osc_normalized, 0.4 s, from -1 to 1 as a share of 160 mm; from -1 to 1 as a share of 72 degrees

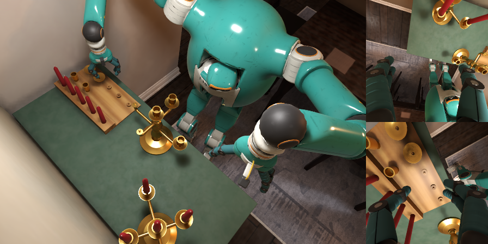R 282 -451 126, -3 2 -100, -80 60 3, 65, tips 0 -42 145, 12 41 146, -12 41 146. L 489 208 442, 0 0 -100, 0 -100 0, 126, tips 0 75 145, 12 -74 147, -12 -74 147. Base. Camera 746 138 1014, -44 -17 -88, -52 85 10

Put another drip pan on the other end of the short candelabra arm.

[-0.105, -0.392, -0.282, 0.004, 0.002, 0.030, -0.04, 0.000, 0.000, 0.000, 0.000, 0.000, 0.000, 0.000, 0.000, 0.000, 0.000, 0.000, 0.000, 0.000, 0.000, 0.000, -1.00, 0.000, 0.000, 0.000, 0.000, 0.000, 0.000, 0.000, 0.000, 0.000, 0.000, 0.000, 0.000]
